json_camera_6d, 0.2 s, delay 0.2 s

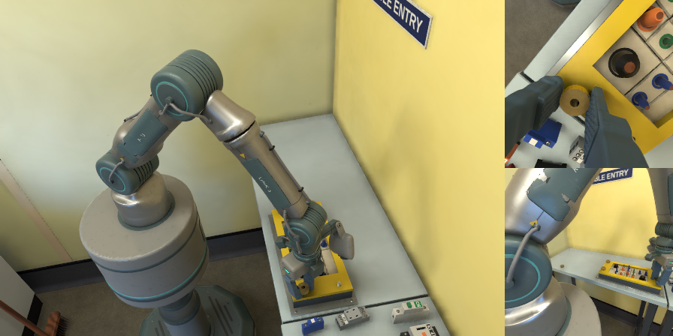R 141 301 1006, 11 73 67, 81 -45 37, 28. Base. Camera 973, -11 -74 -67
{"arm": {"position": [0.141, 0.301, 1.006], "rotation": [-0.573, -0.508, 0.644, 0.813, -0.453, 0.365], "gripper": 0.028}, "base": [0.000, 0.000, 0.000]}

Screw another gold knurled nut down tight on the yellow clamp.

{"arm": {"position": [0.143, 0.311, 0.998], "rotation": [0.369, -0.653, 0.662, 0.923, 0.176, -0.341], "gripper": 0.000}, "base": [0.000, 0.000, 0.000]}
